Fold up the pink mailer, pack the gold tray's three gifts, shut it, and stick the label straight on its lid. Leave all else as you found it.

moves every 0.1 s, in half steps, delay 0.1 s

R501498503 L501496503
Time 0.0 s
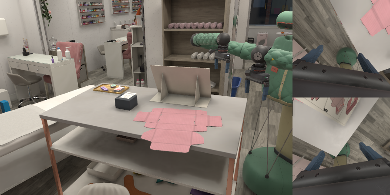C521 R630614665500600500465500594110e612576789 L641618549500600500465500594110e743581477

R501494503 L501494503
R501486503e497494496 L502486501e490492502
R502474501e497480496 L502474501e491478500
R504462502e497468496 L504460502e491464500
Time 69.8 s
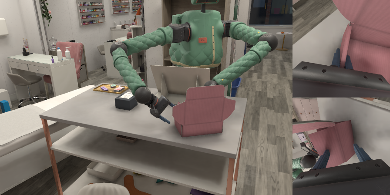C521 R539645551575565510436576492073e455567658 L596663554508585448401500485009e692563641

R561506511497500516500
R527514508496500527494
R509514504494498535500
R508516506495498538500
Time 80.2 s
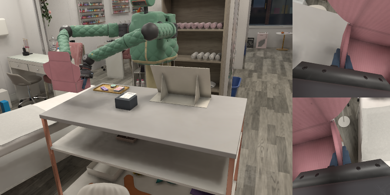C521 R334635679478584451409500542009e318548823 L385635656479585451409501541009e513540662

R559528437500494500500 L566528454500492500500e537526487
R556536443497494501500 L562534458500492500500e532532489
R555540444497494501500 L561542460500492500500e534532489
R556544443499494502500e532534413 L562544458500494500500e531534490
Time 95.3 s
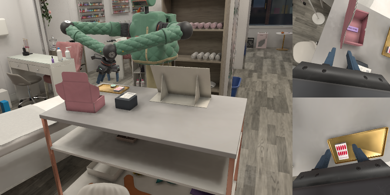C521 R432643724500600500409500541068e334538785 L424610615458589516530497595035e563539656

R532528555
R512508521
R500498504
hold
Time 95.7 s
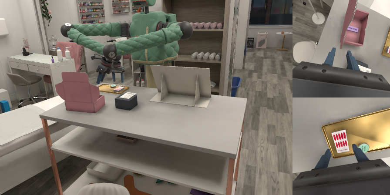C521 R437648733500600500409500542068e334541784 L423610615458589516530497595035e563539656

hold
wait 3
R500500500
hold
hold
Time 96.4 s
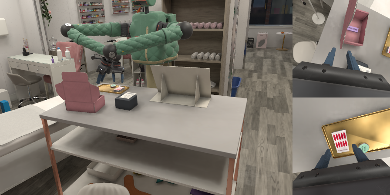C521 R437648733500600500409500542068e334542784 L423610615458589516530497595035e563539656

hold
R503532504500502500495e506522487
R504562502
R504568502
R499554502
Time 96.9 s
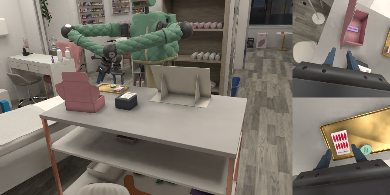C521 R438656733500600500410500543063e336548781 L424610615458589516530497595035e563540656

R500540504
R500528504
R501514503
hold
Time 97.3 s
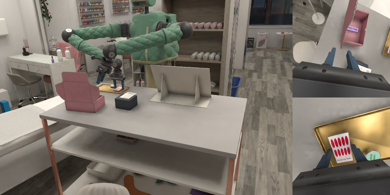C521 R438665733500600500410500543063e336553780 L423610615458589516530497595035e563539656

hold
R499498502500500500489
hold
hold
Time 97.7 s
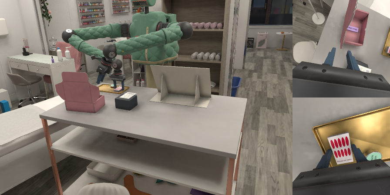C521 R438665733500600500410500543062e336553780 L424610615458589516530497595035e563540656

hold
hold
hold
R498454499e498468504
R495410491e495436511
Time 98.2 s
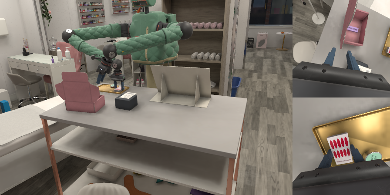C521 R438662733500600501410500543054e336551781 L423610615458589516530497595035e563539656

R490390475499498502500
R482404463
R472422438500496500500
R465450419e506474496
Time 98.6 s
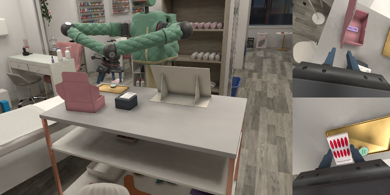C521 R434642725500600500409500541054e335537784 L424610615458589516530497595035e563539656

R461476406500496500500e509490486
R459490401500494500500e516504475
R458502402500494500500e516518472
R457500400e516520470
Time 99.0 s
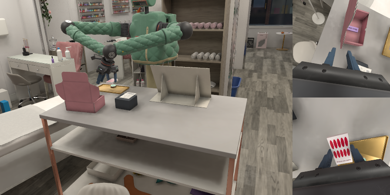C521 R426640704500600501407500538054e338536780 L423610615458589516530497595035e563539656

R458500402497496501500e521520466
R456500402497494501500e525522461
R457500400e526526459
R460502403500496500500e530528456
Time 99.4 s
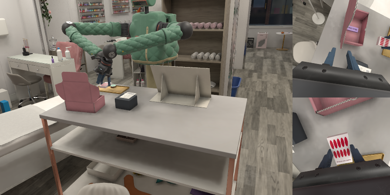C521 R417640683500600501406500535054e341538774 L424610615458589516530497595035e563539656

R457502400500496500500e533530454
R457502400497494501500e537534451
R457500400497496501500e539536450
R460500403498496499500e546534444
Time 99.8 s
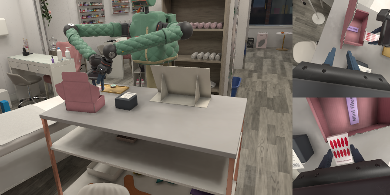C521 R407641662500600501405500532054e348542766 L423610615458589516530497595035e563539656

R459498401498496499500
R461500409499496502500
R476500444499496502500
hold
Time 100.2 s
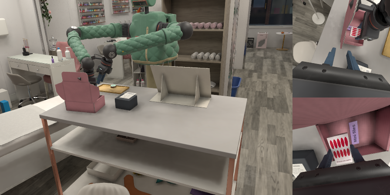C521 R400642644500600501404500529054e355547757 L423610615458589516530497595035e563539656

R496496503497500501500
hold
hold
hold
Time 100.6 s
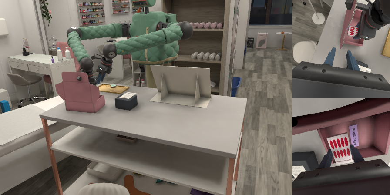C521 R400641644500600500404500529054e355547757 L423610615458589516530497595035e563539656

R501534503e518534482
R501566503e522550477
R501584503500502500500e525564476
R501572503e523558480
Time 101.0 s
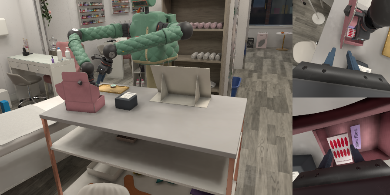C521 R400653643500600500404500529054e357553755 L424610615458589516530497595035e563539656

R502558505
R498538504
R498528504
R500524504500500500508
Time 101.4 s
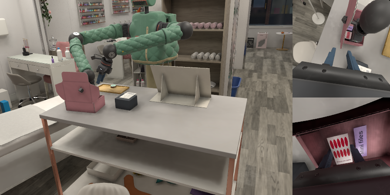C521 R400663644500600500405500530054e358559754 L423610615458589516530497595035e563539656

R501512503
hold
hold
hold
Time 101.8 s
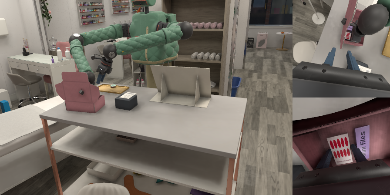C521 R400665644500600500405500530062e358560754 L423610615458589516530497595035e563539656

hold
hold
hold
R498494504
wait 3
R501452503e508488493
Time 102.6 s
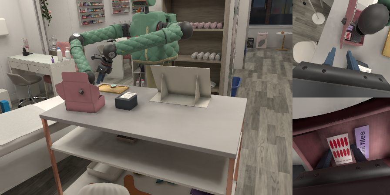C521 R400665644500600500405500530062e358560754 L423610615458589516530497595035e563539656

R501408503e502464496
R498380504e497450501 Le479518497
R500390513e496458505
R507412541e482462520
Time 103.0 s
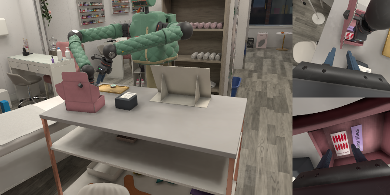C521 R400648644500600500405500530062e355548757 L424610615458589516530497595035e563539656

R514444573500502500508e468474534
R516472596500504500500e462478544
R519492609500504500500e461492546
R522500612501504498500e463494545
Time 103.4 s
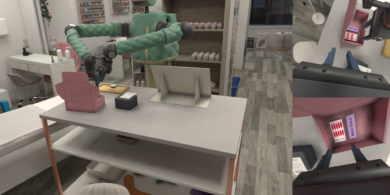C521 R403638659499600500405500531070e346540768 L423610615458589516530497595035e563540656

R523502615501504498500
R523502610502504501500
R520504611502504501500e468500544
R522504612501504498500e470500544
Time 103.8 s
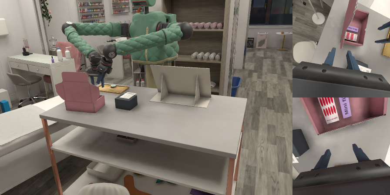C521 R408638682499600500406499534070e338537779 L424610615458589516530497595035e563540656

R520502611501504498500e469504547
R521502610e472506544
R520502611502504501500e476504542
R523502610502504501500e476504542
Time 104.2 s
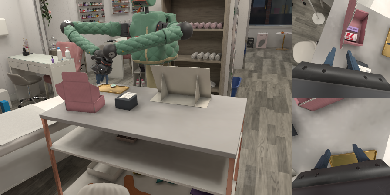C521 R412639704500600499407500536070e331535791 L423610615458589516530497595035e563540656

R522502612501504498500e476506546
R521502610501504498500e476508546
R522504612502504501500e478510542
R523510610502504501500e479514539
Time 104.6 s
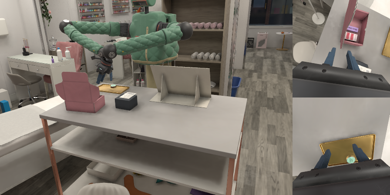C521 R417640727500600500408500539070e326535801 L423610615458589516530497595035e563540656

R521520610e483524536
R520532602501502498500e485532533
R520538594500502500500e486536524
R513528561500502500500e495528511
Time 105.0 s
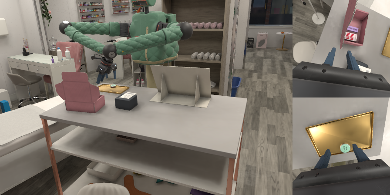C521 R422645748500600500409500541070e323541809 L423610615458589516530497595035e563540656

R505508522
hold
hold
hold
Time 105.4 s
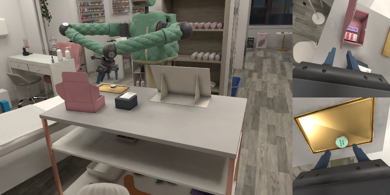C521 R423648753500600500409500542070e322542809 L423610615458589516530497595035e563540656

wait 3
L501496503
R502500501
hold
hold
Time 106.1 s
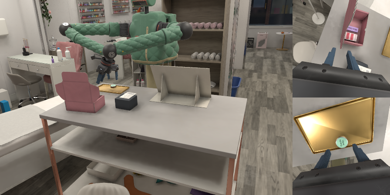C521 R423648753500600500409500542070e323542809 L423610615458589516530497595035e563540656

hold
R501532503
R500564504
R500570504
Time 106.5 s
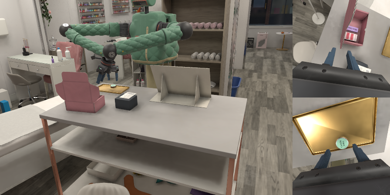C521 R423654753500600500409500542070e323547808 L424610615458589516530497595035e563540656

R499554502e506534483
R501540503500500500500
R501528503
R503516504
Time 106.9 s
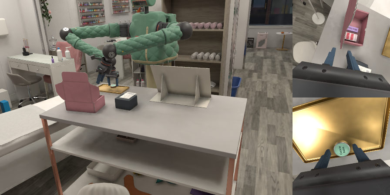C521 R423664754500600500409500542070e323553805 L423610615458589516530497595035e563540656

hold
hold
R499496502500500500479
hold
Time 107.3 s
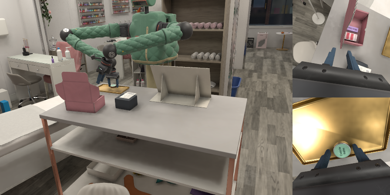C521 R423665754500600500409500542066e323553805 L423610615458589516530497595035e563540656

hold
hold
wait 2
R499454497500498500500
R495412491500496500500e495440515
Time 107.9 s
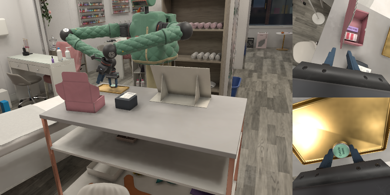C521 R423664754500600500409500541051e323552806 L423610615458589516530497595035e563540656

R489390477500488500500e499422515
R482402463500482500500e500428513
R469424439500474500500e504446506
R460448421500468500500e507460494
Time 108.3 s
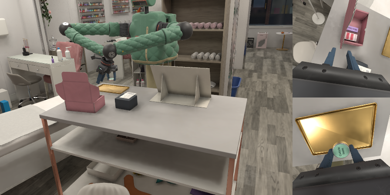C521 R420644747500600500405500532051e323536809 L424610615458589516530497595035e563540656

R453476411500466500500e512480479
R452492406500466500500e511494472
R452500406500464500500e512504466
R451500403499464502500e514508460
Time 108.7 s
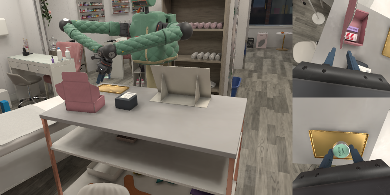C521 R410640728500600501400500508051e325533805 L423610615458589516530497595035e563540656

R450500405499464502500e515510459
R450500405498464499500e520512454
R452500406498464499500
R450500405497464501500
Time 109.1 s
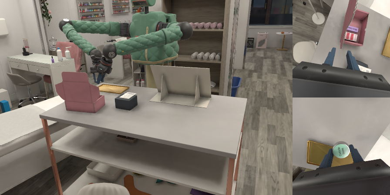C521 R399640708501600501402501482051e328533798 L423610615458589516530497595035e563540656

R450500405499464502500e524524445
R449500403499464502500e528520440
R452500404499464502500e527528442
R451500403498464499500e528536440
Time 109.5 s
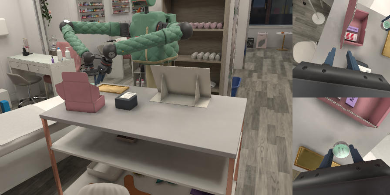C521 R388641688500600501410500457051e332536789 L423610615458589516530497595035e563540656

R450500405498464499500e531536439
R450500405497464501500e538534434
R451502408499464502500e542542431
R454498414499466502500e543540432
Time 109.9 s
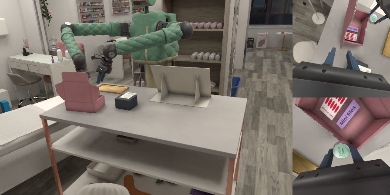C521 R377642667500600501424501435051e338542778 L423610615458589516530497595035e563540656

R471498444497478501500e532532451
R489500481e519520474
Re510514485 Le477510498
hold
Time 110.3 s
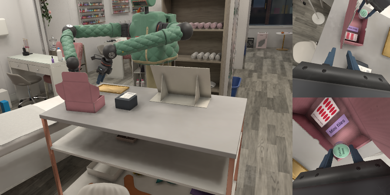C521 R372642657500600500433500426051e341543774 L423610615458589516530497595035e563540656

hold
hold
hold
hold
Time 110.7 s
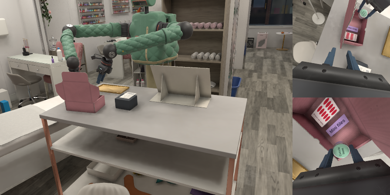C521 R372642657500600500433500426051e341543774 L424610615458589516530497595035e563539656

R498496504
hold
hold
hold
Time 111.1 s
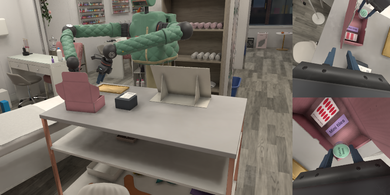C521 R372642657500600500433500426051e341543774 L424610615458589516530497595035e563539656

hold
R499532502
R499566502500498500500
R501582503e519564469
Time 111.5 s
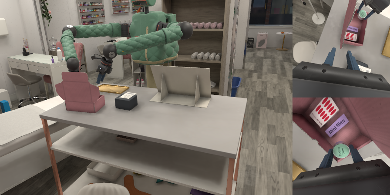C521 R372648657500600500433500426051e341547773 L424610615458589516530497595035e563539656

R499576502e521558470
R501560503e519544474
R501540503e515542478 Le479516497
R501524503e515532483
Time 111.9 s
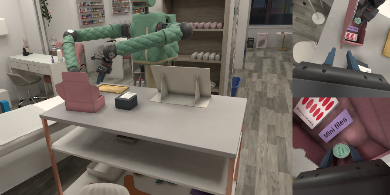C521 R372662657500600500433500426051e343554771 L423610615458589516530497595035e563540656

R498520504500500500508
R499516506 L500502504500500500500
hold
R499498502
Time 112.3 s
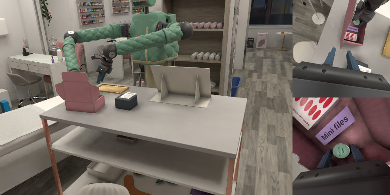C521 R372665658500600500433500426059e343556770 L424610615458589516530497595035e563540656

hold
hold
hold
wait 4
R500452504 L476510513503500508495
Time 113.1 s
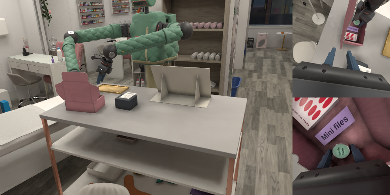C521 R372665657500600500433500426059e343556770 L423610615458589516530497595035e563540656

R501408503 L452524522503500517500e465546494
R502384501 L441532527503500521500e459554494
R512390499500500500460e507456494 L443530526503500521500e459556494
R528392493500498500460e514462485 L446530525506500520500e457560497
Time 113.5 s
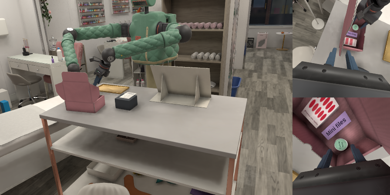C521 R373648657500600500433500426059e341545773 L414615619448583518530498595030e560547655

R541398484500496500460e524464474 L447526523505500518500e460560496
R551404482500494500462e529468467 L456524519504498515500e464556496
R554404479500494500500e532470464 L466516515502498514500e466548497
R549402477501494498500e535472464 L482506509
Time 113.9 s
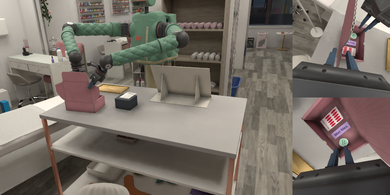C521 R381627654499600500436499423019e345535770 L404621623438576521530498595030e556555655

R540402472501492498500e539472461 L494500508501500503470
R520402458499492497500
R498406448499492497500
R484410441499494497500
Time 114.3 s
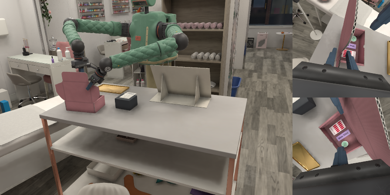C521 R388607646501600500440500420000e351527765 L403622624436574521530498595018e556556655

R480416440499494497500e553498445
R477430427496492494500e561510436
R475456422494490488500e565532429
R481512442493490483500e543560447
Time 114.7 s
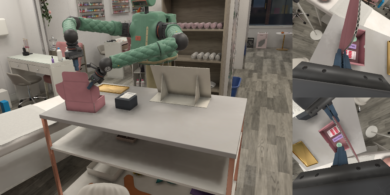C521 R383592631505600499444502417000e359527756 L403622623436574521530498595002e556556655

R490554475492492480500
R498548513493494483500
R507518537493494486500
R513500548494494488500
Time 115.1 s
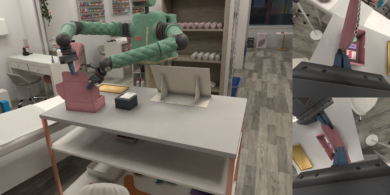C521 R382600627517598495449504414000e355535759 L403622623436574521530498595002e556556655

R515506552494496488500e471526524
R516516550496496489500e474530523
R514528549496494489500e474538521
R510540540497494488500e481548513
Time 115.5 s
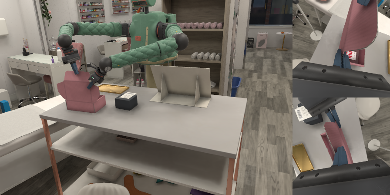C521 R385602636525596491453504412000e347538767 L403622624436574521531500595002e556556655

R507548532497496488500e486548511
R503552521498496490500
R499548511497496492500 L501496498
R497544501496494489500
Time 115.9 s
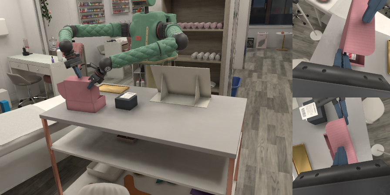C521 R387611641533594489456505410000e343545771 L403622624436574521531499595002e556556655

R496538498496494489500
R499508506496496489500 L500496500500498500500
R501470512495496491500
R500444504495496491500e507500490
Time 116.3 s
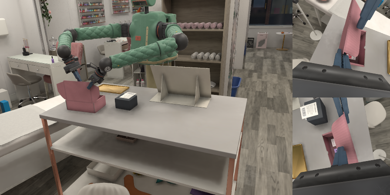C521 R386614640541590487460505409000e341550774 L403622624437574522531499595002e556556655

R492438494496496489500e513496482 L501496503500498500513
R461452497495496491500 Le479514499
R429472509495496491500e498518504 L499496502
R410488517497498492500e496526503
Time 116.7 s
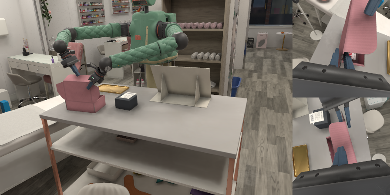C521 R381604640547587485463504407000e339550776 L403622623436574521530499595015e556557655

R407482514496496494535e501518498 L502490501499500497500
R408498516496496498500 L531500495495500487500
R410506513498496504500 L558502485491500473500
R410512508498496508500 L571502481489500466500
